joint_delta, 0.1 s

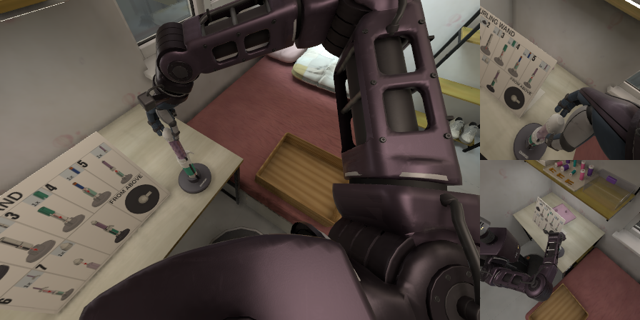R joints 113 17 -105 108 97 -48 48, 408 110 1041, -26 3 -97, 66 74 -15, 37, tips 13 14 104, 20 64 105, 5 64 105, -9 34 54, -18 33 49. Torso joints 655. Base. Camera 116 -15 1359, 49 -10 -87, -20 -98 0

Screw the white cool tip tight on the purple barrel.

R409506585418630440114499t500500500i500500500m500500500r500500501l500500500 B500500500
